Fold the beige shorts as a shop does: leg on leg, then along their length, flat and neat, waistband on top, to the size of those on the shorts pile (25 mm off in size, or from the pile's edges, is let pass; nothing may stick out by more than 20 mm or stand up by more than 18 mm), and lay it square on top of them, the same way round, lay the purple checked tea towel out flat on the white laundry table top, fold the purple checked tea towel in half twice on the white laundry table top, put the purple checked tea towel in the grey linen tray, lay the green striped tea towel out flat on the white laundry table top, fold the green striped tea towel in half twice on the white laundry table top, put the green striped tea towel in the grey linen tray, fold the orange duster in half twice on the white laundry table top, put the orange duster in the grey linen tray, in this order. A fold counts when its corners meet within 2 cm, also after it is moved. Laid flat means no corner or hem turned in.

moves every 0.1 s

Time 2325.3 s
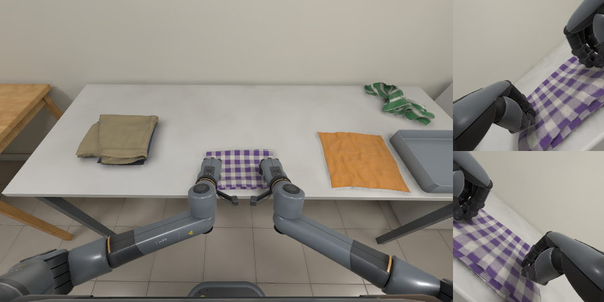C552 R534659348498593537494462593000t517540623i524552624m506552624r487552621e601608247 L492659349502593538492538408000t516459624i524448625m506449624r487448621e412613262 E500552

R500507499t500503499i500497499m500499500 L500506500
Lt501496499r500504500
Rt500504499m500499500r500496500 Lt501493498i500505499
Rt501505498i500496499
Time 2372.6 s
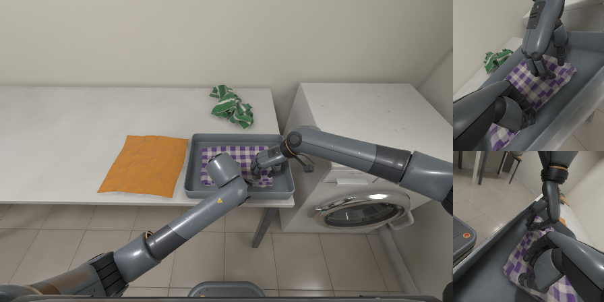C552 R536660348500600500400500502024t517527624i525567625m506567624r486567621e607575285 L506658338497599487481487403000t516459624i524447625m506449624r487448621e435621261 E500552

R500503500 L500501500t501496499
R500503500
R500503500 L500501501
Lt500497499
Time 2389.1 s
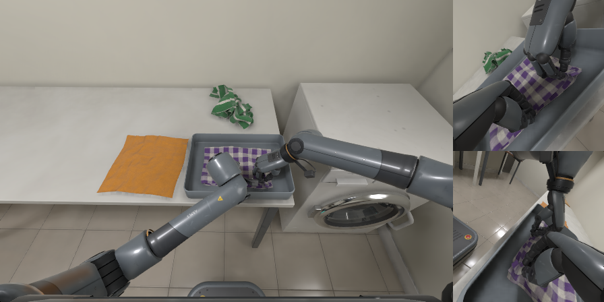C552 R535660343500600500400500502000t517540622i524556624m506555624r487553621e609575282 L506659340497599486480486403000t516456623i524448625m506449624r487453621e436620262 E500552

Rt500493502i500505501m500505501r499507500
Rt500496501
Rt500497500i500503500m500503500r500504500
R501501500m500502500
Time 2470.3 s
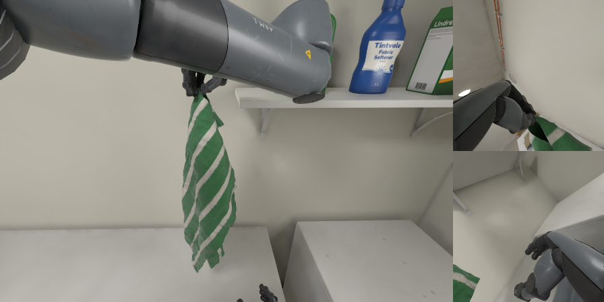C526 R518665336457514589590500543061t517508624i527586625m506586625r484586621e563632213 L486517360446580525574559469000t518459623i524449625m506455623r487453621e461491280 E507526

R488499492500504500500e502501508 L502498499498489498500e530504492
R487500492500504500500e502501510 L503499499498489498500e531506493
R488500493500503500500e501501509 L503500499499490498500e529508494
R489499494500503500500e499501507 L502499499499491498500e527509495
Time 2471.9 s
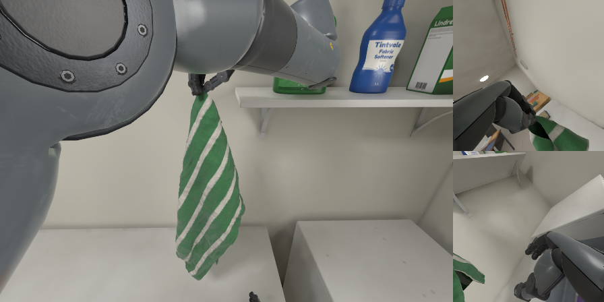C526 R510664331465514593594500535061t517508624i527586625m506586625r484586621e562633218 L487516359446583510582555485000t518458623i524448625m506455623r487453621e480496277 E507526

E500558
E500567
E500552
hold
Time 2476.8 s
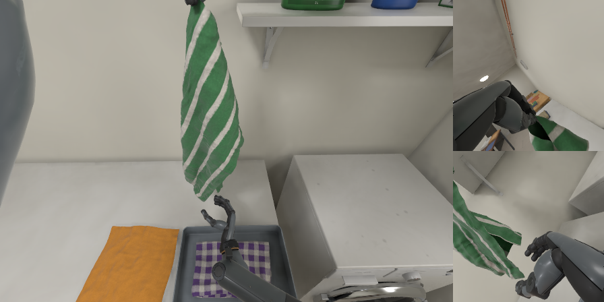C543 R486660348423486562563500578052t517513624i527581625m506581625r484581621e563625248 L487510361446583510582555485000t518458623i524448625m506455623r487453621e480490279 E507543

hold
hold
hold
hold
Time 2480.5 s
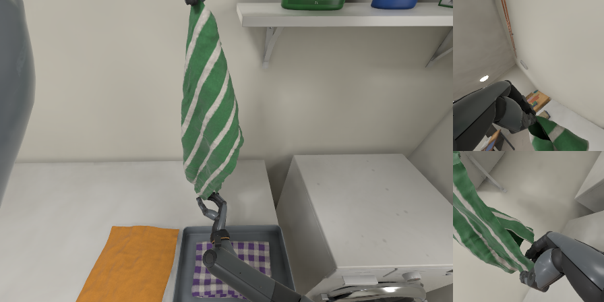C543 R478655354423486562563500578015t517531623i525562625m506565624r486561621e557624253 L487510361446583510582555485000t518458623i524448625m506455623r487453621e480490279 E507543

Rt500507498i500495498m500497499r500497500
Rt499500500i500499500m500499500r500501500
Rt500506499i500495499m500498500r500497500
Rt500497501i500501501r500499500
Rt500501501i500499500m500496500r500499500
Rt501504499i500497499m500498499r500497500
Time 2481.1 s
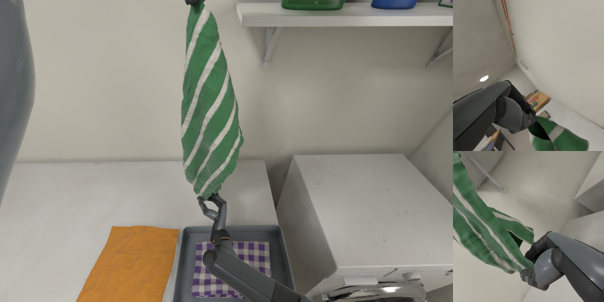C543 R478655354423486562563500578009t517535623i525559624m506562624r486559621e557624253 L487510361446583510582555485000t518458623i524448625m506455623r487453621e480490279 E507543

Rt500500501i500499500m500499500r500501500
Rt500502500m500499500r500498500
Rt501507498i500497499m500498500r500498500
Rt499500500i500501500m500501500r500500499
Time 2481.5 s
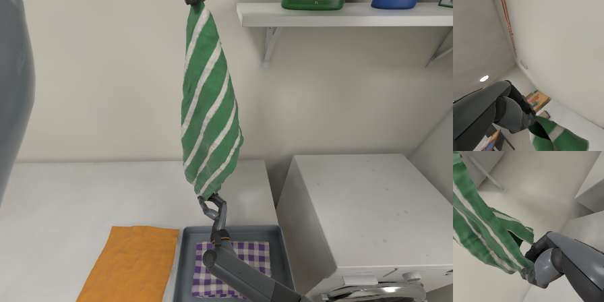C543 R478655354423486562563500578002t518539622i524556624m506559624r487557621e557624253 L487510361446583510582555485000t518458623i524448625m506455623r487453621e480490279 E507543

Rt500504499i500498500m500499500r500497500
Rt499497502i500502502r500500499
Rt501500500i500501500m500499500r500498500
Rt501508497i500496498m500497499r500498500
Rt500503501i500495500m500496501r500496500
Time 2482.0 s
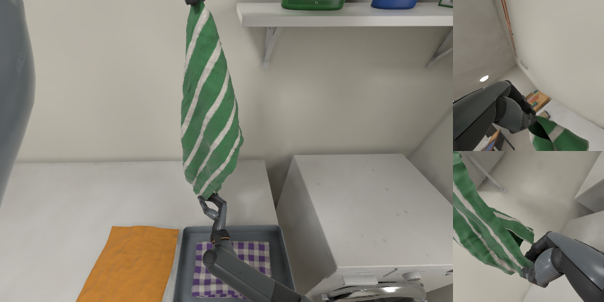C543 R478655354423486562563500578001t517540622i524557624m506559624r487555621e557624253 L487510361446583510582555485000t518458623i524448625m506455623r487453621e480490279 E507543

Rt499501501i500498501r500496500
Ri500497501m500496501r500495500
Rt500505500i499494500m500494500r500496500
Ri499493499m500494499r500496500
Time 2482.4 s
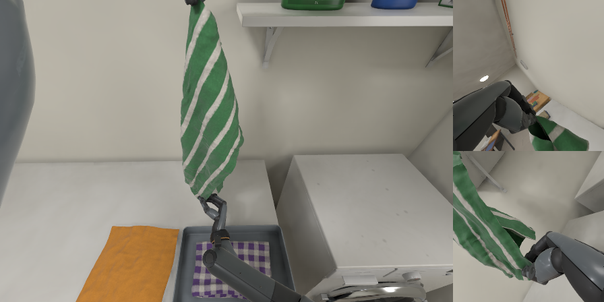C543 R478655354423486562563500578000t516540624i524555625m506554625r487550621e557624253 L487510361446583510582555485000t518458623i524448625m506455623r487453621e480490279 E507543

Rt500506500i499493499m500494500
Rt501510497i499492498m500496498
Rt503522492i499486495m500492496
Rt505533486i498481492m500489494
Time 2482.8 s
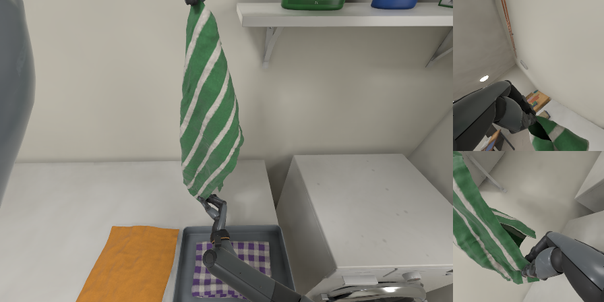C543 R478655354423486562563500578000t516540625i524552625m506552626r487548621e557624253 L487510361446583510582555485000t518458623i524448625m506455623r487453621e480490279 E507543

Rt505534484i498479491
hold
hold
Rm500489494
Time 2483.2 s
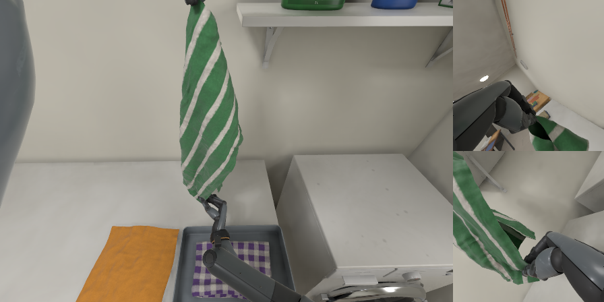C543 R478655354423486562563500578000t515541625i524551625m506552626r487547621e557624253 L487510361446583510582555485000t518458623i524448625m506455623r487453621e480490279 E507543

hold
hold
hold
hold
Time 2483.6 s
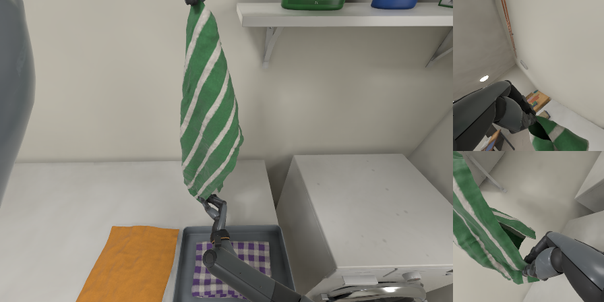C543 R478655354423486562563500578000t515541625i524551625m506552626r487547621e557624253 L487510361446583510582555485000t518458623i524448625m506455623r487453621e480490279 E507543

hold
hold
hold
hold
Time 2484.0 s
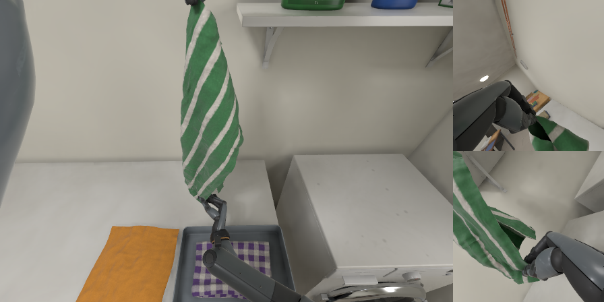C543 R478655354423486562563500578000t515541625i524551625m506552626r487547621e557624253 L487510361446583510582555485000t518458623i524448625m506455623r487453621e480490279 E507543

hold
hold
hold
R502496500502498498500 L497502500500503500500
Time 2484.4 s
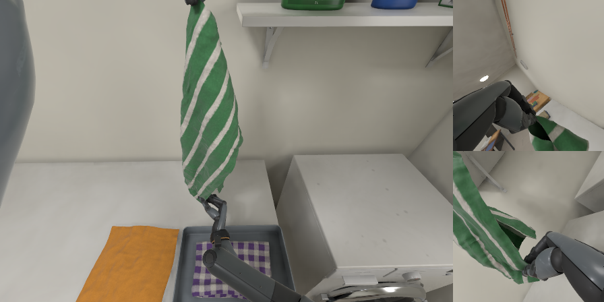C543 R478655354423486562563500578000t515541625i524551625m506552626r487547621e557624253 L487510361446583510582555485000t518458623i524448625m506455623r487453621e480490279 E507543

R504492500504496495500 L493504501501507501500
R505487501507494492500 L489506501501512502500e477481487
R506484501508493490500 L486508501501516502500e466479488
R507483501509492490500 L484509502502517502500e461482489
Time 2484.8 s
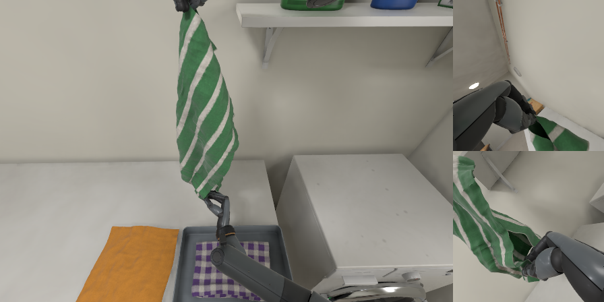C543 R480650354417489555556486582000t515541625i524551625m506552626r487547621e564623254 L483513362446582520577557472000t518458623i524448625m506455623r487453621e470483274 E507543

R507482501509492490500 L483510502502517502500e460486491
R507481502509492489500 L484510502501517502500e458489494
R506481502510492489500 L485510502501517503500e456493496
R507481502510492490500 L485510501501517503500e454497497
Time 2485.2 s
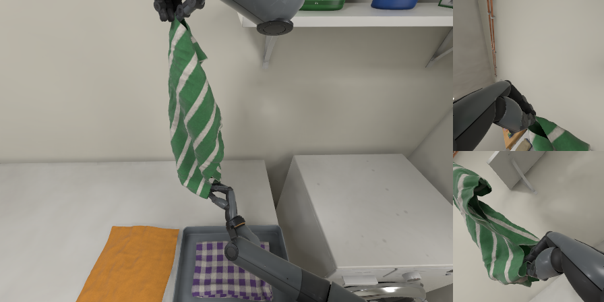C543 R483642354410497543542466584000t515542624i524551625m506552626r487547621e575619258 L476517364451579536565561455000t517458623i524449625m506454624r487453621e452478271 E507543

R506481501509492490500 L483510500501516502500e453501498
R505480501509493489500t506532485 L483510499501515502500e453505499
R505479501510494489500 L483510499502515502500e453509500
R505479501511495489500 L483509499502512501500e456512501
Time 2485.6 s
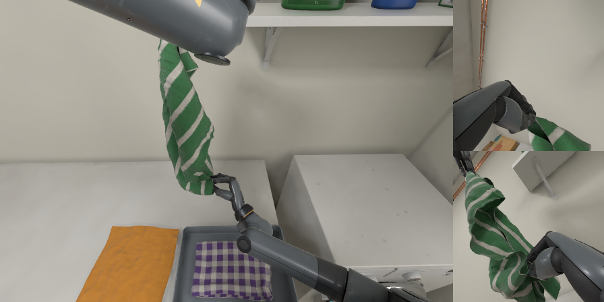C543 R485635354406505535528451582000t515542624i524551625m506552626r487547621e584614262 L470521364457577547552564443000t517458623i524449625m506453624r487453621e431480270 E507543

R505480500511496488500 L483509499501509501500e460515503
R506481500511497488500 L484509499501508501500e462518503
R506481500512498488500 L484509499501508500500e462520502
R505480500512498488500 L484508499501509500500e463523501
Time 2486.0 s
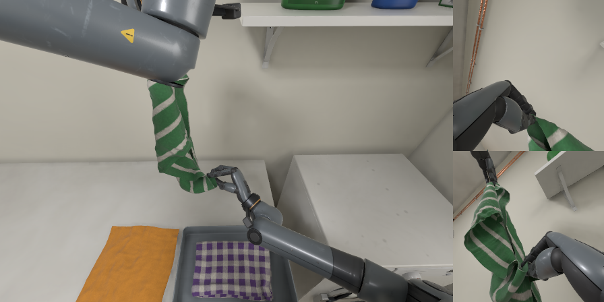C543 R488625354407519531511432572000t514542624i524551625m506553626r487547621e591609264 L462525364465576555542566437000t516458623i524449625m506453624r487453621e414488271 E507543

R505480500512498488500 L483508499501509501500e463526500
R504480499512498488500 L483509499501508501500e465529499
R504479500512497488500 L483509499501508501500e466531496
R505479500511497488500 L483508499502509501500e467533493
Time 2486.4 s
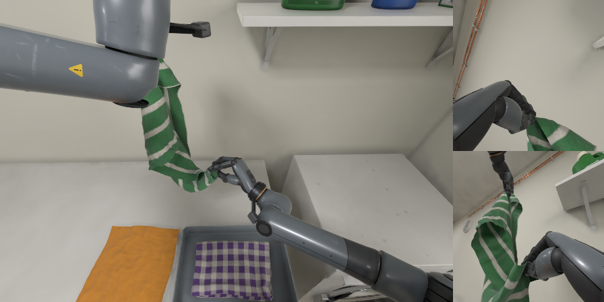C543 R490618354410529533497420560000t514542624i524550625m506553626r487547621e597603266 L456529364471574560533567433000t516458623i524449625m506452624r487453621e398500271 E507543

R504478499511498488500 L483508499502509500500e469535491
R503477499512498488500 L483510499501508500500e472536489
R503476499512497488500 L482510499501508501500e475536486
R503474499511497488500 L482510499501509501500e477536482
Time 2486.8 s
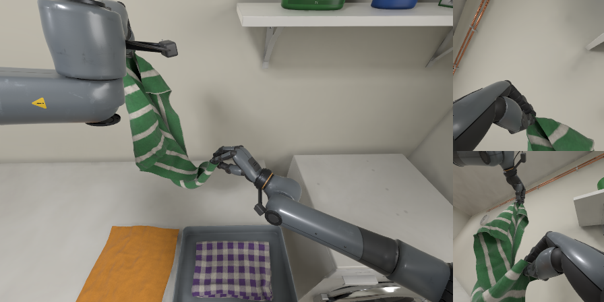C543 R492607354416540536476413543000t514543624i524550625m506553626r487547621e602597267 L448533363480573566523569431000t516458623i524450625m506452625r487453621e386516266 E507543

R502474499511498488500 L482510499501509501500
R500472499512498488500 L481511499501508501500
R499470499511499488500 L480512499501508500500e485536475
R496466498507503492500 L479514499502509500500e488543473
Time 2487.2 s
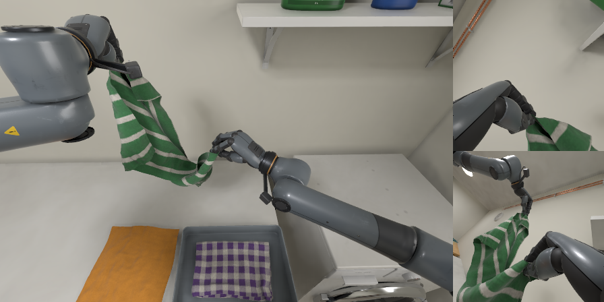C543 R492595354423549542459413527000t513543624i524550625m506553626r487547621e605592269 L440538363488572569513570430000t516458623i524450625m506452625r487453621e378531256 E507543

R496463497502509496500 L478514499502510500500e492543471
R498458499500513498500e470543481 L473516498501510500500e496536466
R499453501499515498500e440544488 L471516498502509500500e499526464
R495447500499515499500 L474518499502509500500e502518466
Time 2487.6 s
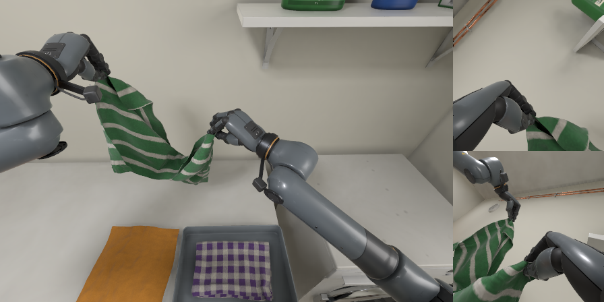C543 R491577355434552554460415533000t513543624i524550625m506553626r487547621e587612263 L430545363498569572502572431000t516458623i524450625m506451625r487453621e375547242 E507543

R497448501499515499500e438519509 L476520499502510500500e503510470
R494450500499515498500e463499525 L482521500502510500500e503505477
R494452501499515499500e480486535 L489522501502509500500e503507485
R494454501499516499500e487477538 L496522501502507500500e502511492
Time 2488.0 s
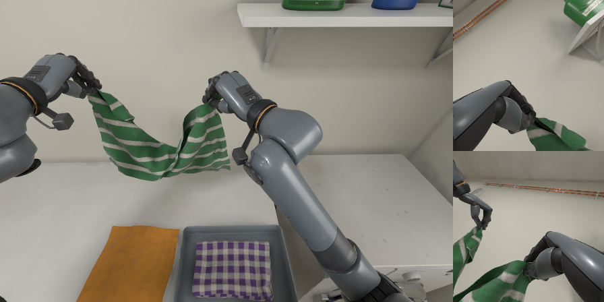C543 R490555355449555566467416544000t513543624i524550625m506553626r487547621e569613272 L422553363508567574493574434000t516458623i524450625m506451625r487453621e377550231 E507543

R494458501499517499500e488472538 L500524500502504499500e502517496
R492461500500516500500e489467537 L501523500503503499500e502516498
R491464499500515500500e491464535 L500524499503503499500e501506499
R491467500499515499500e493459534 L500525499503503500500e500497500
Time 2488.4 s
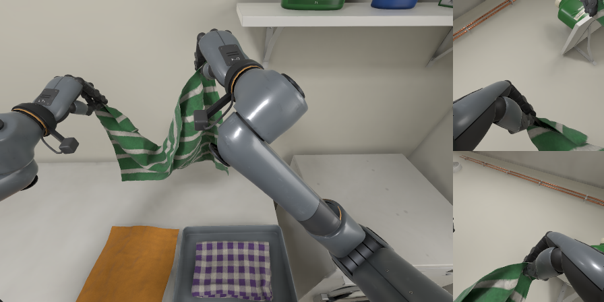C543 R487538356467556576478417552000t514543624i524550625m506553626r487547621e564599288 L422564363513564576490577437000t515458623i524450625m506451625r487453621e378556230 E507543

R492470500499514499500e495455531 L501525500502503500500e498494502
R494477501499511500500e496462523 L501520500e499495503
R497484501500507500500e496473515 L501515500501502500500e499496502
R499491500500504500500e497485508 L501508499e499498501
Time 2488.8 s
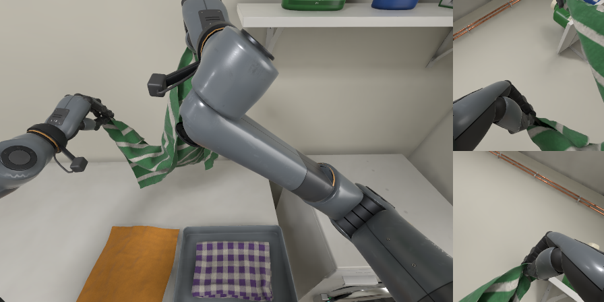C543 R485527356480557580487418556000t514543624i524550625m506553626r487547621e562583298 L422573363515562577489579439000t515458623i524450625m506451625r487453621e377554231 E507543

R500496499 Le500499500
hold
hold
hold
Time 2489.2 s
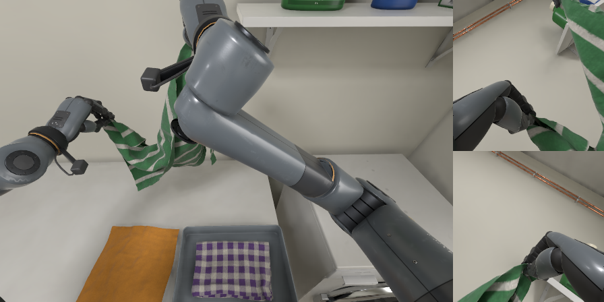C543 R485526356481557580488418556000t514543624i524550625m506553626r487547621e562582299 L422574363515562577488579439000t515458623i524450625m506451625r487453621e377553231 E507543

hold
hold
L501499501
hold
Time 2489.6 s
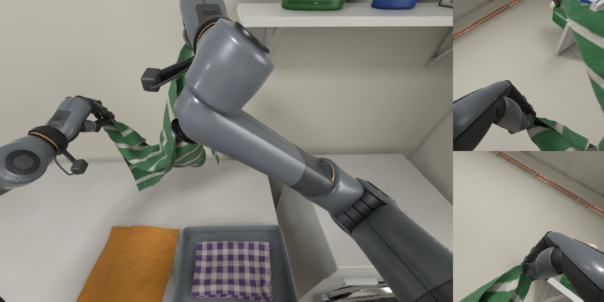C543 R485526356481557580487418556000t514543624i524550625m506553626r487547621e562582299 L422574363515562577489579439000t515458623i524450625m506451625r487453621e377553231 E507543

hold
hold
hold
hold
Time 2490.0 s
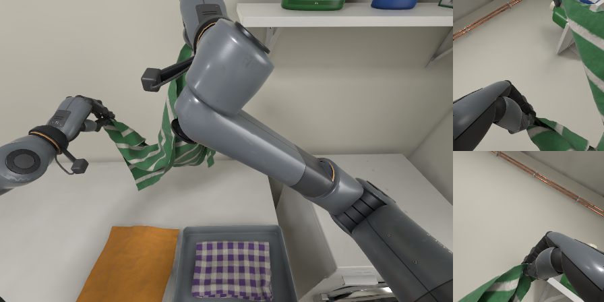C543 R485526356481557580487418556000t514543624i524550625m506553626r487547621e562582299 L422574363515562577488579439000t515458623i524450625m506451625r487453621e377553231 E507543

hold
hold
hold
hold
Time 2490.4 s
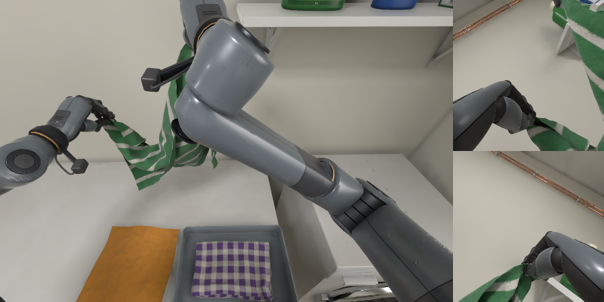C543 R485526356481557580487418556000t514543624i524550625m506553626r487547621e562582299 L422574363515562577488579439000t515458623i524450625m506451625r487453621e377553231 E507543

hold
hold
hold
hold
